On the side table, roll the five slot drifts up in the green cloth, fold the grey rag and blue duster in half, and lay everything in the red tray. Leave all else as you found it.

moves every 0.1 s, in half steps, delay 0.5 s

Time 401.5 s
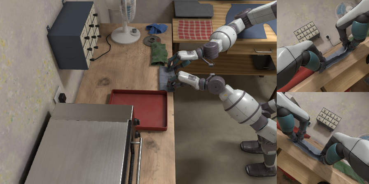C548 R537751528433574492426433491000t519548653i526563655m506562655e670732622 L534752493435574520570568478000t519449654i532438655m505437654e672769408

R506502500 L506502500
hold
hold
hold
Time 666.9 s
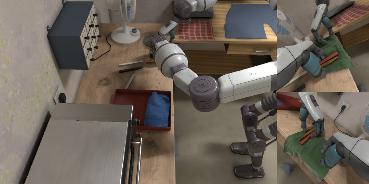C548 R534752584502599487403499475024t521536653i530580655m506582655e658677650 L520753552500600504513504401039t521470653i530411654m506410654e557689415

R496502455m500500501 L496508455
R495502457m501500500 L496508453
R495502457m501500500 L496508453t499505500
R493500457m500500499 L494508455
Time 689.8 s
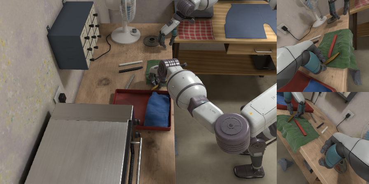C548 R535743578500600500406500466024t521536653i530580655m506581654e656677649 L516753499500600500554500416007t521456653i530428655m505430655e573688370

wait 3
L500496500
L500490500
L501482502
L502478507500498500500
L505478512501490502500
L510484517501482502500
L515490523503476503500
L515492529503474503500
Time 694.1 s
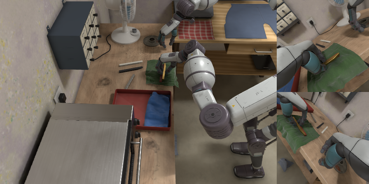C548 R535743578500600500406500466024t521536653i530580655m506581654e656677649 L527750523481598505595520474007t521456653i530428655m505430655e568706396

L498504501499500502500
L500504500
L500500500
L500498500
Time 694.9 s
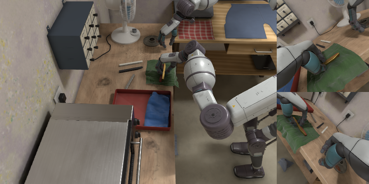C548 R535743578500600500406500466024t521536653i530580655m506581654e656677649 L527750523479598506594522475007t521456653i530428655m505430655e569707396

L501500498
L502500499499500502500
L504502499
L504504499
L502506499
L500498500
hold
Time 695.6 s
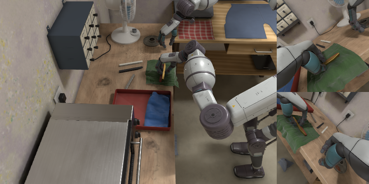C548 R535743578500600500406500466024t521536653i530580655m506581654e656677649 L527750523479598506594521475007t521456653i530428655m505430655e569707396

hold
hold
hold
hold
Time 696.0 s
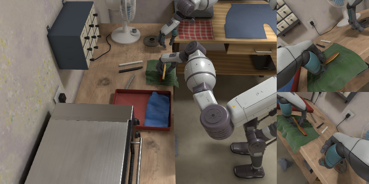C548 R535743578500600500406500466024t521536653i530580655m506581654e656677649 L527750523478597506594522475007t521456653i530428655m505430655e569707396

L500500500t502484495i499511497m501506498
Lt501493498i500505499m500503499
Lt500501500i500500499m500500499
Li500500499m500499500
Li500499500
Lt500501500i500498500m500498500
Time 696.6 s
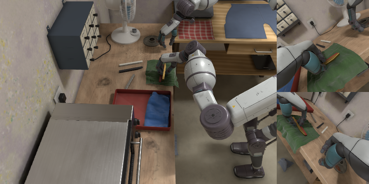C548 R535743578500600500406500466024t521536653i530580655m506581654e656677649 L527750523479598505594522475007t521456653i530428655m505430655e569707396

Lt500502500i500496500m500496500
Lt500505500i500495500m500494500
Lm500495500
Lt500502500
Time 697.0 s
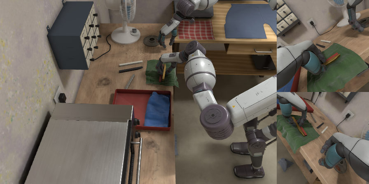C548 R535743578500600500406500466024t521536653i530580655m506581654e656677649 L527750523479598505594522475010t521458654i530427655m506429655e569707396

hold
hold
hold
hold
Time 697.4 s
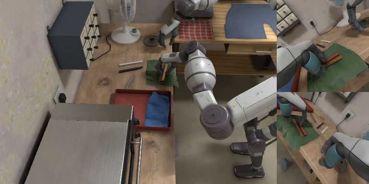C548 R535743578500600500406500466024t521536653i530580655m506581654e656677649 L527750523479598505594522475017t521461654i530423655m506424655e569707396

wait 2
L498488499t500501500i500499500m500499500
L492476498t500503500i500497500m500497500
L473474493499502496500
L452480485498506491500e489470487
L429484479497508489500e488462482
L414486474497508489500e490462485
L408488473497508487500e489464487
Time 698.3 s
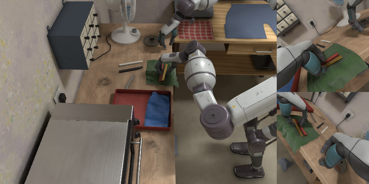C548 R535743578500600500406500466024t521536653i530580655m506581654e656677649 L527748523479598505594522475021t521462654i530422655m505422655e568706396

L408494471499508487500e490468491
L408496471499508489500e491472495
L408500471498510491500e491474502
L410506471498510493500e490478508
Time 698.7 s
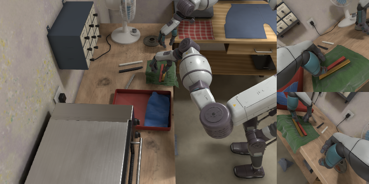C548 R535743578500600500406500466024t521536653i530580655m506581654e656677649 L516744520485599504594516470026t521465654i530419655m505419655e566699393

L413508470498508493500
L426512476498508493500
L441516480499506496500
L460522487
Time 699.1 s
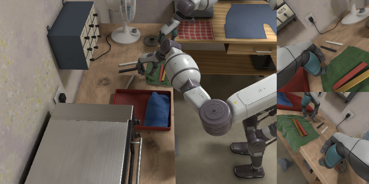C548 R535743578500600500406500466024t521536653i530580655m506581654e656677649 L496743514494600502593507464026t521465654i530419655m505419655e564693393

L475522491
L491516495
hold
hold
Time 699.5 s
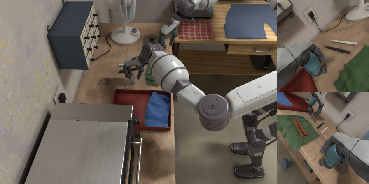C548 R535743578500600500406500466024t521536653i530580655m506581654e656677649 L480746509500600500591500458026t521465654i530419655m505419655e562690396

hold
L498504499498496499500
L497508497498492499500
L498508499500492500500
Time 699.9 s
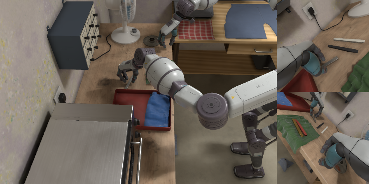C548 R535743578500600500406500466024t521536653i530580655m506581654e656677649 L475749507500600500590500457026t521465654i530419655m505419655e562692397

L498508499500494500500
hold
L500502500
hold
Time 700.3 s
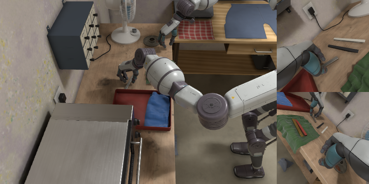C548 R535743578500600500406500466024t521536653i530580655m506581654e656677649 L475749507500600500591500458026t521465654i530419655m505419655e562692398

hold
L500502500
L500504500
L500506500
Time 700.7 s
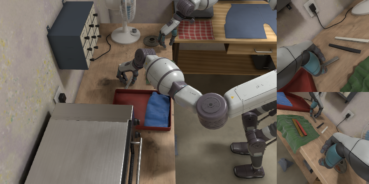C548 R535743578500600500406500466024t521536653i530580655m506581654e656677649 L475751507500600500593500462026t521465654i530419655m505419655e562693398

L500506500
L500508500
L500508500e498496499
L500508500
L500500500
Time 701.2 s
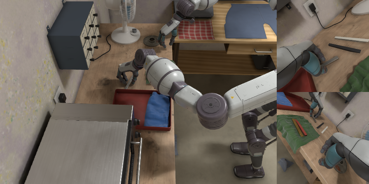C548 R535743578500600500406500466024t521536653i530580655m506581654e656677649 L475752507500600500593500462026t521465654i530419655m505419655e562693399

hold
hold
hold
hold
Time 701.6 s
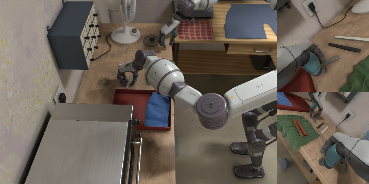C548 R535743578500600500406500466024t521536653i530580655m506581654e656677649 L474753507500600500593500462026t521465654i530419655m505419655e562693398

Li500499500
Lt500496500i500503500m500503500
Lt500493500i500506500m500506500
hold
Lt500494500i500506500m500506500
Lt500494500i500506500m500506500
Lt500499500i500506500m500501500
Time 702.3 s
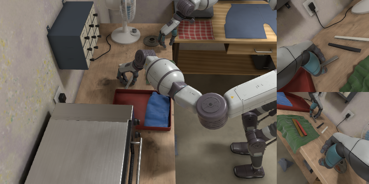C548 R535743578500600500406500466024t521536653i530580655m506581654e656677649 L475753507500600500593500462025t521464654i530419655m505420655e562693398

Lt500495498i500503499m500502499
Lt501487496i499507497m501504498
Lt502480493i499510495m501506497
Li499511496
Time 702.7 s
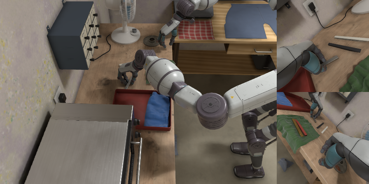C548 R535743578500600500406500466024t521536653i530580655m506581654e656677649 L475753507500600500593500462012t521458654i530426655m505426655e562693398

Lt502481494i500512496m500507497
hold
hold
hold
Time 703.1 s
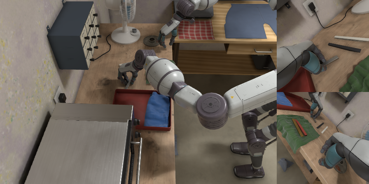C548 R535743578500600500406500466024t521536653i530580655m506581654e656677649 L475753507500600500593500462009t521457653i530427655m506427655e562693398

hold
hold
hold
hold
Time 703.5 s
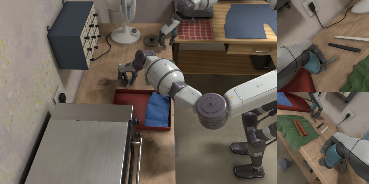C548 R535743578500600500406500466024t521536653i530580655m506581654e656677649 L475753507500600500593500462009t521456653i530428655m506427655e562693398

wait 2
L500494500
L502486501
L507480504
L512478508500498500500
L524482513500494500500
L534486520500492500500
L545492527500490500500
L550492530500490500500
